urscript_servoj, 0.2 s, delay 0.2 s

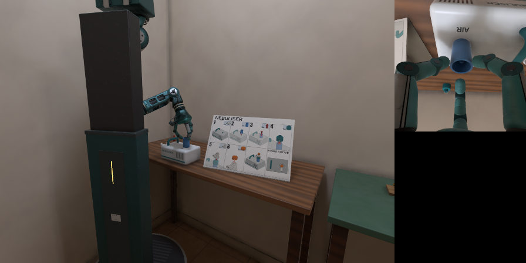R joints 54 -18 132 -32 -97 -95, 196 -219 149, 28 -12 -95, 77 62 14, 41, tips 0 -28 152, 26 15 152, -25 14 152. Torso joints 827. Base. Camera -851 -507 392, 96 21 -20, 21 -98 1
servoj([0.9423, -0.3151, 2.2991, -0.5523, -1.6886, -1.6522])
rq_move(184)
set_thumb([0.000, -0.028, 0.152])
set_index([0.026, 0.015, 0.152])
set_middle([-0.025, 0.014, 0.152])
set_torso([0.827])
set_base([0.000, 0.000, 0.0000])

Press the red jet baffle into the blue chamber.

servoj([0.8028, -0.3355, 2.3827, -0.5996, -1.6952, -1.6448])
rq_move(166)
set_thumb([0.000, -0.034, 0.152])
set_index([0.029, 0.017, 0.152])
set_middle([-0.030, 0.017, 0.152])
set_base([0.000, 0.000, -0.0003])
